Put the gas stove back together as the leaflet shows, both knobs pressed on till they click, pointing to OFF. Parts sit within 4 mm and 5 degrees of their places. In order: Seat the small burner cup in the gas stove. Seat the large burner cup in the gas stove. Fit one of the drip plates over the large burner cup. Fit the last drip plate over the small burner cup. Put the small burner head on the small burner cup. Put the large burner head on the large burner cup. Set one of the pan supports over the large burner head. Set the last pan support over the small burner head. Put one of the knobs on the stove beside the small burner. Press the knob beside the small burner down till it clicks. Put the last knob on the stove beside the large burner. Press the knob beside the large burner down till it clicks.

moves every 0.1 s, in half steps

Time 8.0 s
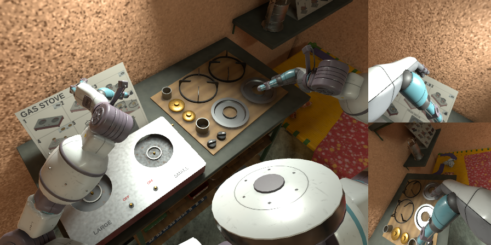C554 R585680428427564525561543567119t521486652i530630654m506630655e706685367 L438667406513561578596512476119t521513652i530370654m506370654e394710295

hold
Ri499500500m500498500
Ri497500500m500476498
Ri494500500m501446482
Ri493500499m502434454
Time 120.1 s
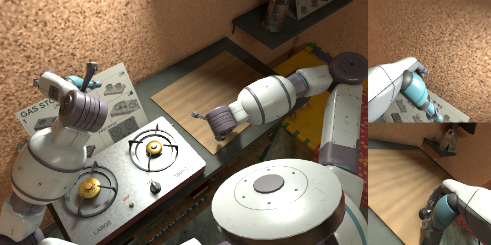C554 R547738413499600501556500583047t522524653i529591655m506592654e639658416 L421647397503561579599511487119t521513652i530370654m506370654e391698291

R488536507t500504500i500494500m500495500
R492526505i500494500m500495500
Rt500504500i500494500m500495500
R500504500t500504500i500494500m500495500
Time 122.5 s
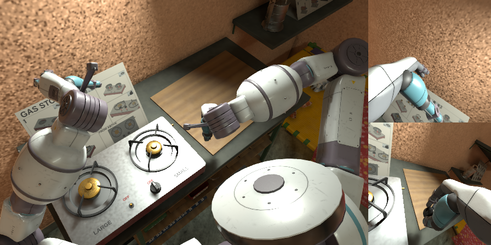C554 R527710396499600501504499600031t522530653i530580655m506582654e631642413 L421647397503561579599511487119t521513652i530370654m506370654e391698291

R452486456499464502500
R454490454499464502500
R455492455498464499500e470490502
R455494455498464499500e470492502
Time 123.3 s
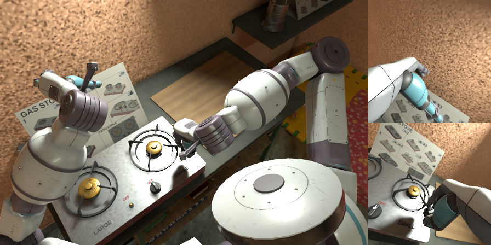C554 R506707376499600501452499588031t522530653i530580655m506582654e614643417 L421647397503561579599511487119t521513652i530370654m506370654e391698290

R454502454499464502500e466514509
R452502453499464502500e464510508
R454504454497464501500e463508505
R454506454497464501500e463510505
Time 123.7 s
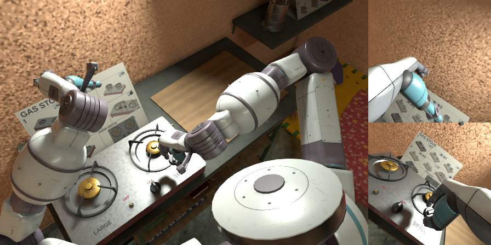C554 R494707364500600500427500569031t522530653i530580655m506582654e605645418 L421646397503561579599511487119t521513652i530370654m506370654e391698290

R452504456499464502500
R452504456499464502500
R452506456499466502500
R454506454499464502500
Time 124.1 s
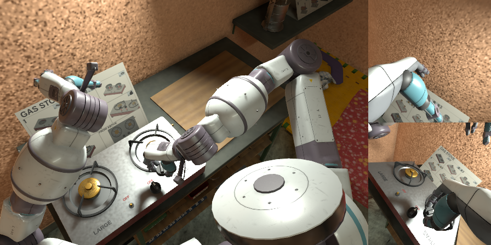C554 R484708354499600501412499547031t522530653i530580655m506582654e595648419 L421646397503561579599511487119t521513652i530370654m506370654e391698290

R452506453499464502500e457516504
R452508456497464501500e458516502
R451508454497464501500
R447510450499466502500
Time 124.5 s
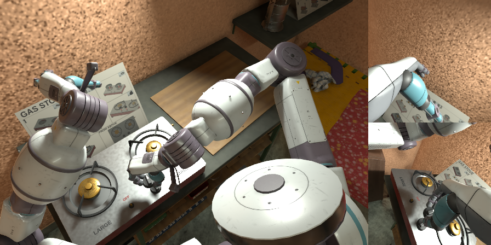C554 R473710343499600500402499521031t522530653i530580655m506582654e585651419 L421646397503561579599511487119t521513652i530370654m506370654e391698290

R443516445499468502500
R441524441499474502500e425522490
R443530445499482502500e424518485
R462536464e445518489
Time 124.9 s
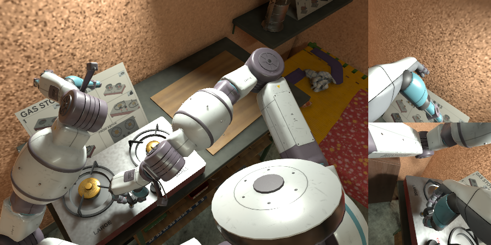C554 R461715331499600500400499504031t522530653i530580655m506582654e568655416 L421647397503561579599511487119t521513652i530370654m506370654e391698291

R484534485499498502500
R498522499
Rt500505499i500497500
hold
